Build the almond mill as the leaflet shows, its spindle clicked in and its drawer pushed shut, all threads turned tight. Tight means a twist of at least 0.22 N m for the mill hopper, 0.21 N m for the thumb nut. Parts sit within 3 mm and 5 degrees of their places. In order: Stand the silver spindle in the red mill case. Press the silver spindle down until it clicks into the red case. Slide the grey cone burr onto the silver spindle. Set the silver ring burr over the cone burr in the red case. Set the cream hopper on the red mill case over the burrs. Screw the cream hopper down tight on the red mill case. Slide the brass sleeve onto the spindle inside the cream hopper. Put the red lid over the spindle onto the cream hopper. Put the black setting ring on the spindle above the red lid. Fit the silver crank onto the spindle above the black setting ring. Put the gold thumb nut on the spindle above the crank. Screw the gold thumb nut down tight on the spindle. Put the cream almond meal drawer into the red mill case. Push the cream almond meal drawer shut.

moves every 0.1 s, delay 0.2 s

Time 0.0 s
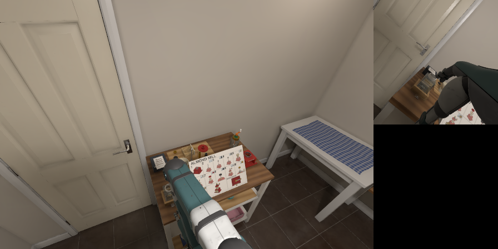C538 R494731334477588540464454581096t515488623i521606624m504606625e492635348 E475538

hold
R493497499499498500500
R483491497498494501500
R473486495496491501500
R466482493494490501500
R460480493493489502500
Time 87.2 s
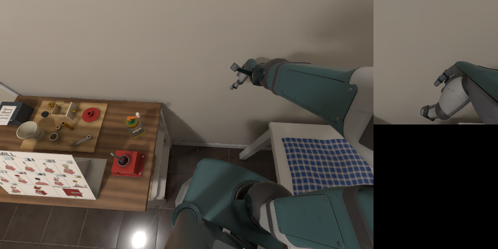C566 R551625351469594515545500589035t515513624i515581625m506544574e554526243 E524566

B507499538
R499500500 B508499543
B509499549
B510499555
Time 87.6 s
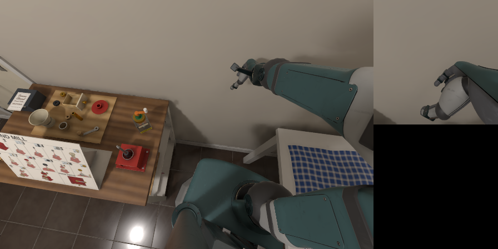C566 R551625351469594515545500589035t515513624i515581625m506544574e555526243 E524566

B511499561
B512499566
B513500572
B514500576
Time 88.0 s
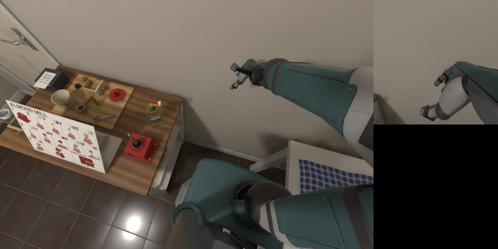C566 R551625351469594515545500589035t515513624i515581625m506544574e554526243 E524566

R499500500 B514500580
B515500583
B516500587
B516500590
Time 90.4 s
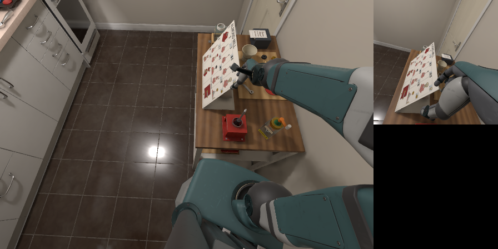C566 R551625351469594515545500589035t515513624i515581625m506544574e554526243 E524566

B503500516
R501500500 B502500509
hold
hold
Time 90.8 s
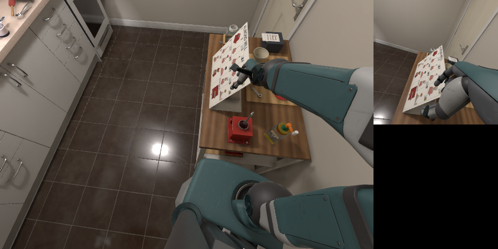C566 R551625351469594515545500589035t515513624i515581625m506544574e554526243 E524566

hold
R510500506500503500500 B500500500
R522500513500506500500
R531500519500508500500
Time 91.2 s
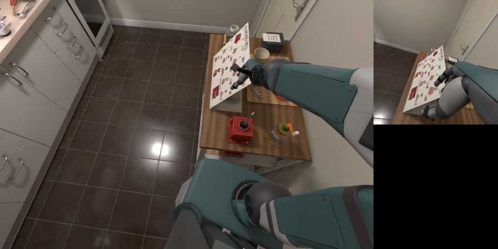C566 R553625352469594516546500589035t515513624i515581625m506544574e555526244 E524566

R536500522501509501500
R541500523501510501500
R544500525501510501500
R546500526501510500500
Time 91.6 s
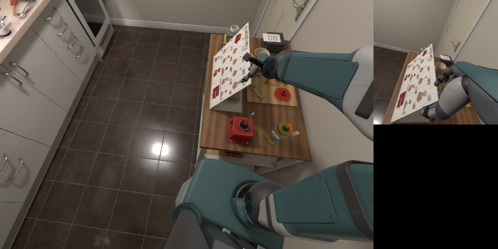C566 R565625360470594520556500583035t515513624i515581625m506544574e555527251 E524566

R546501526502510500500
R545504526502509501500
R543507527501508501500
R539515530501507501500
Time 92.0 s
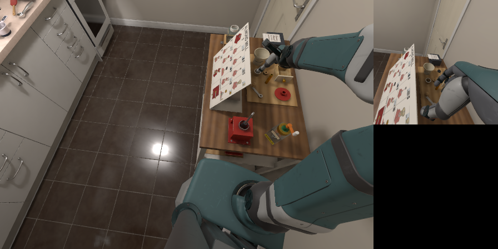C566 R584625372472593525568500574035t515513624i515581625m506544574e560529263 E524566

R534523531502506501500
R527530530502504500500
R520535529502503500500
R516539529502503501500
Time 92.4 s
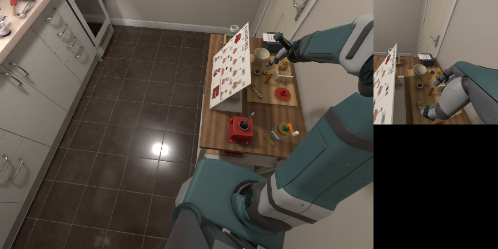C566 R600635387473592529575501566035t515513624i515581625m506544574e569537282 E524566

R514540529502502501500
R512541529502502501500
R512541529503502501500
R512541528
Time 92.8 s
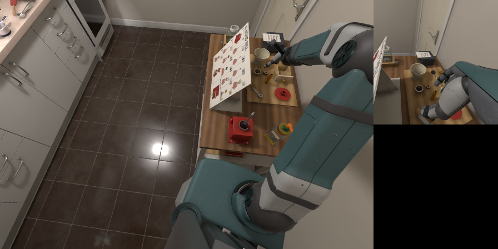C566 R606652400473591532577501564035t515513624i515581625m506544574e576550298 E524566

R512540528502501501500
R512540529502502501500
R512540529502502501500
R512540528
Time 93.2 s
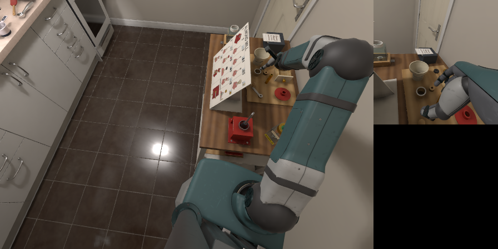C566 R611669413472590535579501562035t515513624i515581625m506544574e581567311 E524566

R511538527502501500500
R510535525502501500500
R509531522
R508527519501501500500
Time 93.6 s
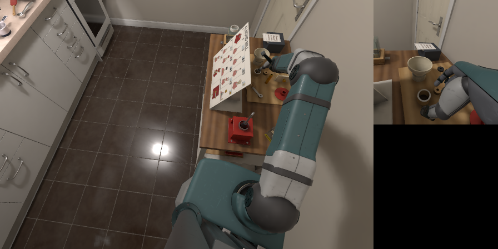C566 R615684423472589536580500561035t515513624i515581625m506544574e584582318 E524566

R507522516
R504513509
R502504503
hold
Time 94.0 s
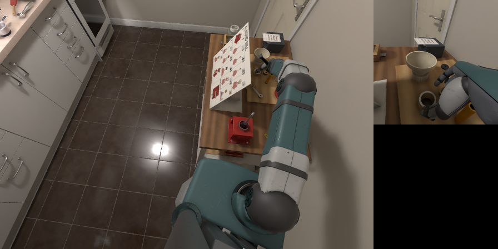C566 R619695431472589537580500560035t515513624i515581625m506544574e585603322 E524566

hold
R499509502
R498516504500500500500
R498518503
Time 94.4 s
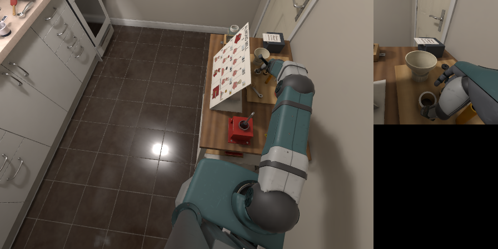C566 R619696432472588537580500560035t515513624i515581625m506544574e585603323 E524566

R499514501
R500508500
hold
hold
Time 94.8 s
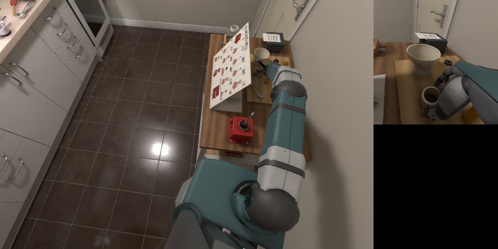C566 R618703433472588537580500560035t515513624i515581625m506544574e585610323 E524566

hold
Rt500507500i500495500
hold
Ri500495500
Rt500504500i500496500
Rt500498500i500496500
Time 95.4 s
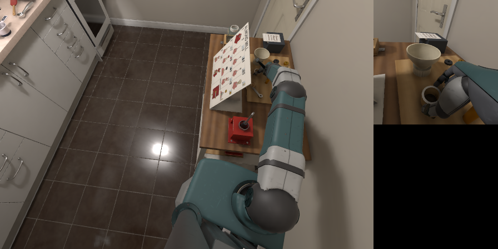C566 R618703433472588537580500560028t515518624i515577625m506544574e585611323 E524566

Rt500498500i500496500
Rt500502499i500499500
R500500500500500500500t500506499i500497500m500500498
Rm500500497
R500499500i500496500m500500497
R500494500t501505500i501495500m500500497
